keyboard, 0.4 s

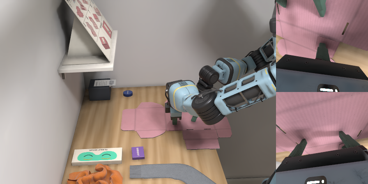R 219 918 1623, -36 93 0, 1 0 -100, 110. L 127 914 1540, 0 95 31, 0 31 -95, 0. Base. Camera 1716, -2 44 90, 100 5 0

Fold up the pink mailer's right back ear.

R> a11 r34 w23 l2 x40
